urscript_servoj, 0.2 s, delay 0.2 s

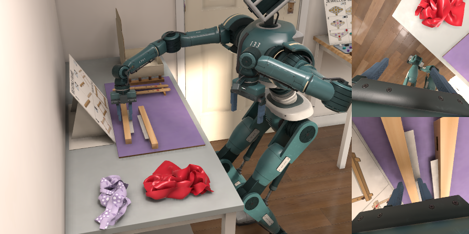R joints 85 19 -101 45 -74 71 -57, 629 -159 41, 4 20 -98, -99 17 0, 37. L joints 132 84 -107 130 -71 106 -112, 298 337 247, -1 0 -100, 34 -94 0, 110. Torso joints 321. Base. Camera 958 1475 971, -29 -82 -49, -94 34 -2
servoj([1.4816, 0.3307, -1.7576, 0.7838, -1.2986, 1.2396, -1.0018]) # right
rq_move(169) # right
servoj([2.2975, 1.4675, -1.8678, 2.2613, -1.2310, 1.8543, -1.9581]) # left
rq_move(0) # left
set_torso([0.321])
set_base([0.000, 0.000, 0.0000])

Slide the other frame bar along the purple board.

servoj([1.5990, 0.3415, -1.8247, 1.0831, -1.3759, 1.3075, -0.7340]) # right
rq_move(148) # right
servoj([2.2971, 1.4676, -1.8682, 2.2602, -1.2315, 1.8541, -1.9593]) # left
